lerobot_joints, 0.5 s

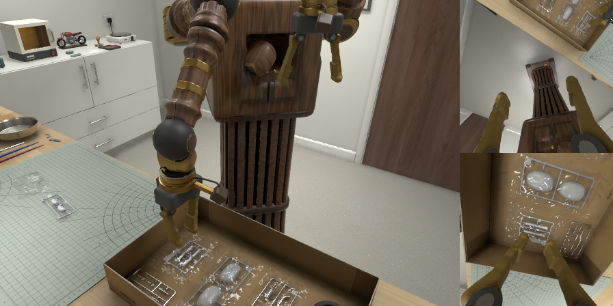R joints 112 -13 -25 79 43 -44 103, 545 -281 75, 0 0 -100, 70 -71 0, 29. L joints 149 -3 42 89 -21 -65 48, 430 0 345, 0 0 -100, 0 -100 0, 100. Torso joints 489. Camera 1051 -271 538, -86 15 -49, 17 99 0
{"right_j1.pos": 112.0, "right_j2.pos": -12.7, "right_j3.pos": -25.5, "right_j4.pos": 78.6, "right_j5.pos": 43.2, "right_j6.pos": -43.7, "right_j7.pos": 103.2, "right_grip.pos": 29, "left_j1.pos": 148.6, "left_j2.pos": -3.4, "left_j3.pos": 41.9, "left_j4.pos": 89.4, "left_j5.pos": -20.8, "left_j6.pos": -65.1, "left_j7.pos": 47.5, "left_grip.pos": 100, "t1.pos": 488.7}

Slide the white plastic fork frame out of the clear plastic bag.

{"right_j1.pos": 108.4, "right_j2.pos": -12.2, "right_j3.pos": -25.1, "right_j4.pos": 75.7, "right_j5.pos": 43.5, "right_j6.pos": -42.2, "right_j7.pos": 103.8, "right_grip.pos": 29, "left_j1.pos": 148.6, "left_j2.pos": -3.5, "left_j3.pos": 41.9, "left_j4.pos": 89.2, "left_j5.pos": -20.8, "left_j6.pos": -65.2, "left_j7.pos": 47.5, "left_grip.pos": 100, "t1.pos": 488.8}
